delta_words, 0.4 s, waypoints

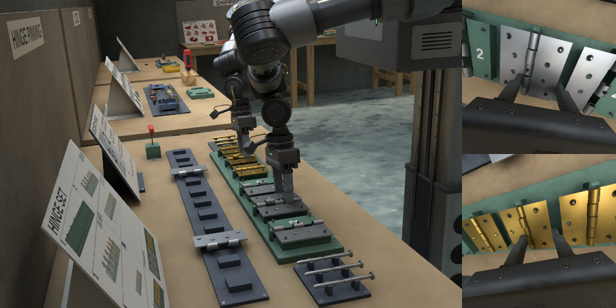R 16 474 1457, 4 98 -18, -22 18 96, 50. L 105 474 1102, 4 98 -17, -23 17 96, 64. Base. Camera 514, -2 31 95, 100 6 0

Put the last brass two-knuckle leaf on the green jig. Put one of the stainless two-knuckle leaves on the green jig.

R down 2 tipaway 0 open 15 L down 1 tipaway 0 open 15 B500500500
